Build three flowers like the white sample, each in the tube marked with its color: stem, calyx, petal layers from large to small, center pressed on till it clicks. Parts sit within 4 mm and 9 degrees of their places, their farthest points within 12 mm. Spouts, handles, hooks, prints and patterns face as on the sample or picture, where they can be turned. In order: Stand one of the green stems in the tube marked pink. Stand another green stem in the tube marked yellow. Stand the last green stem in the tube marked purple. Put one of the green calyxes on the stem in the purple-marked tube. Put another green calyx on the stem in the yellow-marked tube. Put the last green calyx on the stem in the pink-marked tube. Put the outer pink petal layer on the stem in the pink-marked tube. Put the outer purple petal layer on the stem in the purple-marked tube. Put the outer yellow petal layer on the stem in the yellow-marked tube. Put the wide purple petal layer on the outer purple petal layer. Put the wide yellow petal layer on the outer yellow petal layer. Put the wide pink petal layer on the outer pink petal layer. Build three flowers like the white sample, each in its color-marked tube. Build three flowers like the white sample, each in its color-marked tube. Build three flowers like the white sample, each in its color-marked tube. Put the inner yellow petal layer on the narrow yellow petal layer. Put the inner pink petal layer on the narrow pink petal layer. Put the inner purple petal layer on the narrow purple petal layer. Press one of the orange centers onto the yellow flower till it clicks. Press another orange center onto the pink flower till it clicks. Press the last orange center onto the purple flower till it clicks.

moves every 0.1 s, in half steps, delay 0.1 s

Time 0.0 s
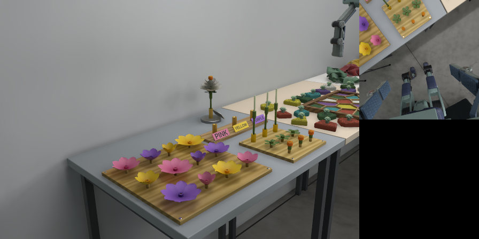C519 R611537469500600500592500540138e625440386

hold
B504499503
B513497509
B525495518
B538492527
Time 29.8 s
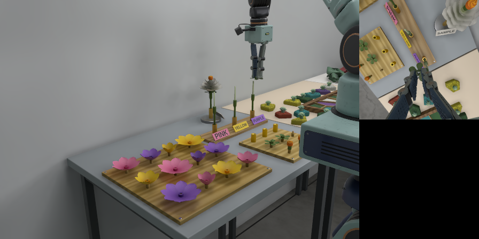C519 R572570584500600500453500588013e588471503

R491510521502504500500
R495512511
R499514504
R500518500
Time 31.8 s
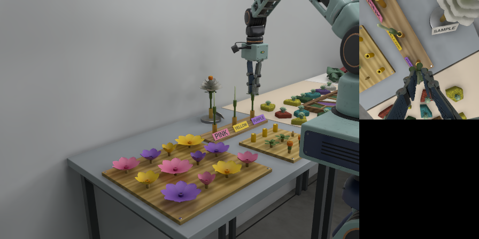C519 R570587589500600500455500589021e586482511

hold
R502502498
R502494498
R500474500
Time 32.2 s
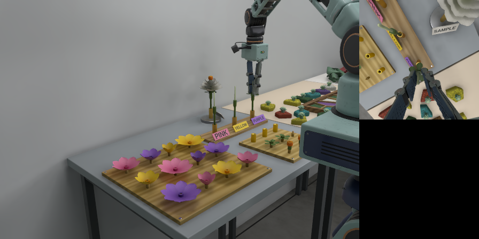C519 R570587589500600500455500589022e586481510

R500454502
R500430498500504498500
R501414494500506498500
R505416475500512500500
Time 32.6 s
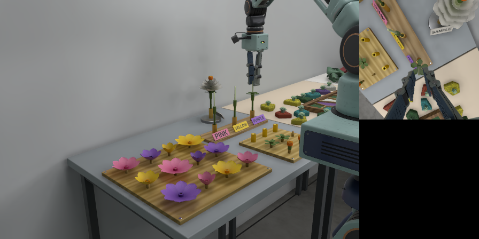C519 R570575589500600500457500590023e586478508

R512442454500518500500
R514496440500520500500
R515546431500520500500
R517572433498518500500
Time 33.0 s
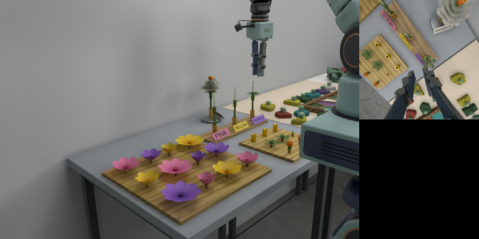C519 R572568578500600501469499595023e588466499

R517576435498518500500e492486485
R515576435500520500500
R513576434500520500500
R517572431500520500500
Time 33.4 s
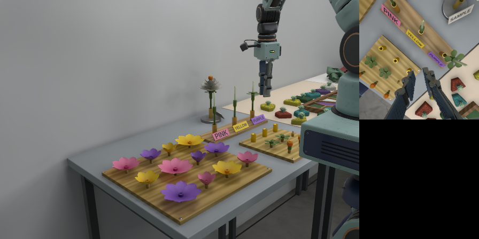C519 R576585563500600500484500599023e587462494

R519568429500520500500
R518562423500520500500
R517556419498518500500
R519544415498518498500
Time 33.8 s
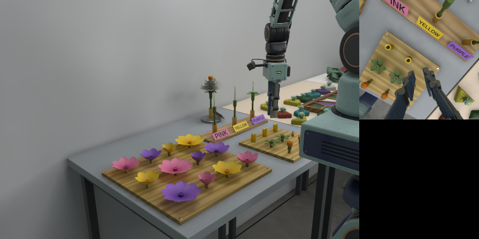C519 R580600547500600501499499600023e586461493

R521534414500516498500
R515518433500508500500
R510506456
R505502479498502500500
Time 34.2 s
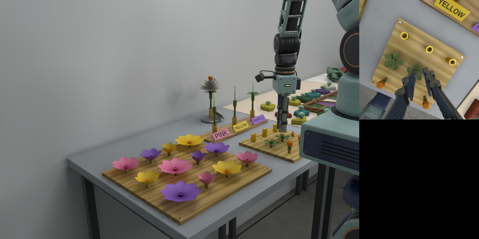C519 R584606531500600501508499600023e587459490

hold
R500500500
hold
hold
R500506500
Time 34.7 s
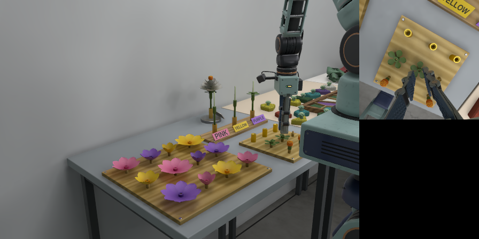C519 R584607530500600500509500600023e587458489

R500514500
R500520500
R500520500
R500516502
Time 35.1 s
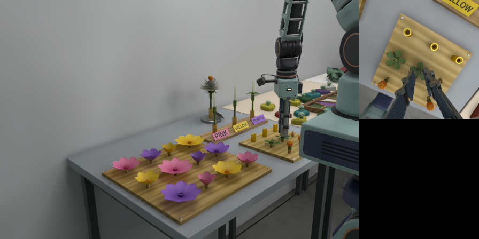C519 R584610530500600500509500600023e587460492

R500512500
hold
hold
hold
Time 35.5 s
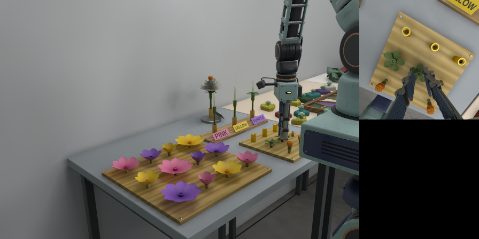C519 R584612530500600500509500600023e587462494

hold
hold
R500500500500498500490
R500500500500498500490
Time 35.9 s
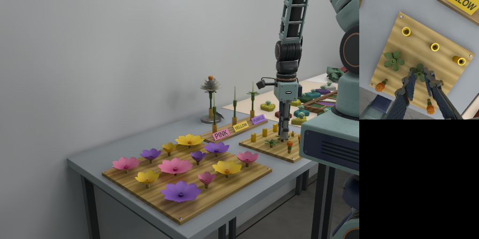C519 R584612530500600500508500600023e587462494

R500500500500500500490
R500500500500500500492
R500500500500500500495
hold
